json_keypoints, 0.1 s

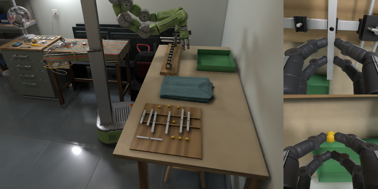R 612 -163 164, 18 -5 -98, 33 95 1, 10, tips 18 -13 146, 18 13 146, -18 6 145, -18 -5 146. L 623 112 126, -2 1 -100, 32 95 0, 7, tips 19 12 146, 18 -11 147, -18 -12 147, -18 11 146. Base. Camera 61 -1795 827, 9 84 -54, 99 -13 -4
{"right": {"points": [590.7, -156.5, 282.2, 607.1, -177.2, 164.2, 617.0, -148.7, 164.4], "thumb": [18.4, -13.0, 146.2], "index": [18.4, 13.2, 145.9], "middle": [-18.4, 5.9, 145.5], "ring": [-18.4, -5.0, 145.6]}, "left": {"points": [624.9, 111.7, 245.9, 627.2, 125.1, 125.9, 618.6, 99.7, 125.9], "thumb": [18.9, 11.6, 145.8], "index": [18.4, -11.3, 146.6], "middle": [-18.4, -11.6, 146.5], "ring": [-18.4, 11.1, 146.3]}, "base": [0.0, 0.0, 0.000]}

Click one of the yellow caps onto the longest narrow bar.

{"right": {"points": [591.6, -156.7, 281.7, 609.6, -172.4, 163.7, 616.1, -153.5, 163.8], "thumb": [18.4, -2.5, 141.9], "index": [18.4, -0.9, 140.5], "middle": [-18.4, -8.3, 138.9], "ring": [-18.4, 9.0, 138.2]}, "left": {"points": [625.3, 112.2, 241.4, 626.5, 122.4, 121.5, 620.0, 103.4, 121.5], "thumb": [18.9, 0.8, 140.9], "index": [18.4, 4.1, 140.2], "middle": [-18.4, 3.9, 140.1], "ring": [-18.4, -3.9, 139.3]}, "base": [-0.1, 0.1, 0.000]}
